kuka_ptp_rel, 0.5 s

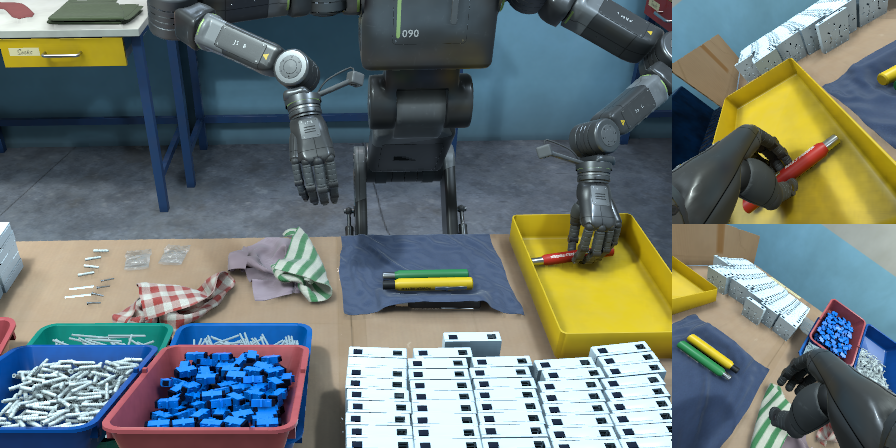R joints 96 67 -109 126 47 -51 73, 443 -221 172, 4 14 -99, 99 9 5, 30, tips 15 24 124, 21 69 125, 4 69 125, -13 70 121, -28 72 109. L joints 39 61 -67 113 27 -52 71, 441 254 24, 1 -14 -99, -100 -7 0, 17, tips 16 -30 124, 21 -63 126, 4 -61 126, -13 -59 122, -28 -58 110. Torso joints 298. Base. Camera 1562 -225 808, -85 1 -53, 2 100 -1

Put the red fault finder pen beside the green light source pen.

L: PTP_REL {A1 3.01, A2 1.61, A3 2.39, A4 6.41, A5 2.83, A6 -5.29, A7 -0.48}
L: GRIP(2.6)
